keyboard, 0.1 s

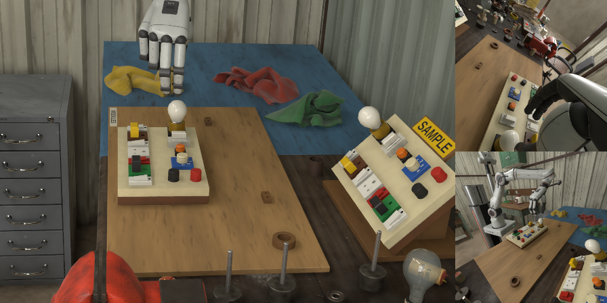R -86 569 1633, -1 100 0, -9 0 -100, 57, tips 22 27 177, 34 106 178, 9 106 178, -14 57 94, -30 56 84. Base. Camera 755, 2 41 91, 100 -6 0

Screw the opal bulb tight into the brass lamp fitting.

> a4 r7 s9 q6 x1
